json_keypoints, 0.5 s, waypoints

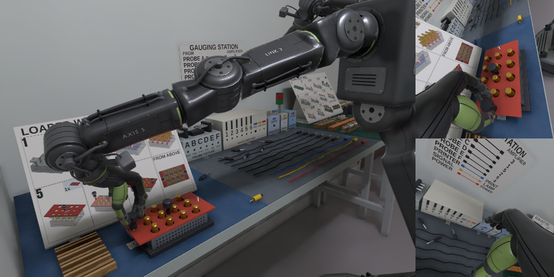R 424 51 363, 0 0 -100, 100 0 0, 96, tips 15 -12 123, 21 106 124, 4 106 125, -13 107 122, -28 104 102. L 96 727 76, 0 -1 -100, -72 70 0, 20, tips 17 -29 124, 25 -63 125, 7 -65 125, -10 -43 56, -22 -42 51. Base. Camera -444 750 394, 89 -36 -29, -39 -92 -6
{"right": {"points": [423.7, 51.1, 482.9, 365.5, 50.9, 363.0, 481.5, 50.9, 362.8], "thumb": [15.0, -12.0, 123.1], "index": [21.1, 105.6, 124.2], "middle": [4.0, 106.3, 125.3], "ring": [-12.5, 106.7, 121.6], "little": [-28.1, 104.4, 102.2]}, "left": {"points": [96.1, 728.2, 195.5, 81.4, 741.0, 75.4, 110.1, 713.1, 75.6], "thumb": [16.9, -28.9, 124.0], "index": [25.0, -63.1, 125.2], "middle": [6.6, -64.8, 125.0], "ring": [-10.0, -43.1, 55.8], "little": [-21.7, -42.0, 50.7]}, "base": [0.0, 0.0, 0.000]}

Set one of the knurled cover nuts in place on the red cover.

{"right": {"points": [424.5, 51.5, 482.5, 366.2, 51.4, 362.7, 482.2, 51.4, 362.4]}, "left": {"points": [102.1, 723.1, 194.0, 74.4, 745.5, 76.0, 116.6, 708.7, 72.4], "thumb": [15.2, -20.7, 124.3], "index": [24.3, -73.6, 125.5], "middle": [6.7, -72.2, 125.5], "ring": [-10.0, -42.1, 57.8], "little": [-21.1, -41.2, 51.4]}, "base": [0.2, -0.2, 0.000]}
